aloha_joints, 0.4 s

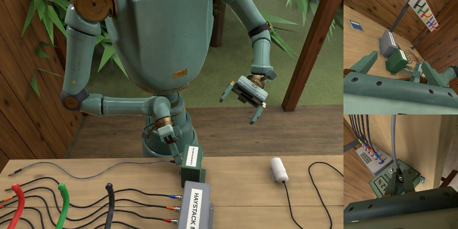R joints 10 32 -67 109 -17 -85 42, 379 -147 48, 85 -9 -52, -45 38 -81, 14. L joints 9 44 -41 113 124 -22 126, 394 74 194, 45 -89 -12, -79 -45 41, 110. Torso joints 419. Base. Camera 792 -361 694, -66 32 -68, 48 88 -5
[0.155, 0.774, -0.710, 1.966, 2.163, -0.379, 2.192, 1.00, 0.172, 0.560, -1.170, 1.908, -0.305, -1.475, 0.732, 0.13, 0.419, 0.000, 0.000, 0.000]

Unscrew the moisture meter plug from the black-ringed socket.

[0.157, 0.774, -0.713, 1.967, 2.160, -0.376, 2.194, 1.00, 0.166, 0.504, -1.253, 1.753, -0.578, -1.564, 0.836, 0.00, 0.419, 0.000, 0.000, 0.000]
